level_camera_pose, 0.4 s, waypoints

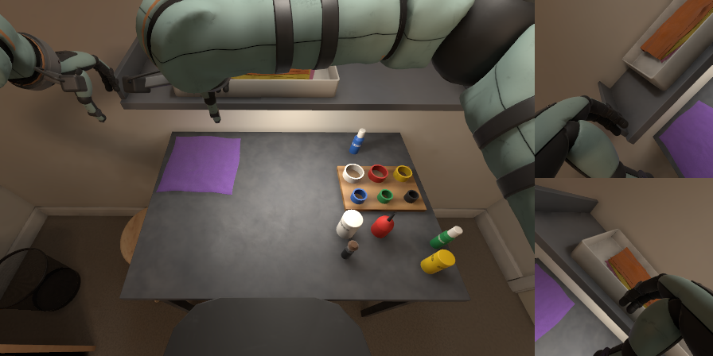R -86 281 362, 1 99 13, 1 -13 99, 58, tips 13 4 104, 18 74 105, 3 75 105. L -285 281 363, 0 99 13, 0 13 -99, 58, tips 12 -4 104, 18 -74 105, 3 -75 105. Base. Head 0 52. Camera 690, 0 82 57, 100 0 0
R478570340501599513501487599058t500500500i500500500m500500500 L429570341500599513500513401058t500500500i500500500m500500500 B500500500 E500500

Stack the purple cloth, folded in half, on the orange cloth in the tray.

R467591337501600505504495600058i500499500 L418591339500600505497505400058
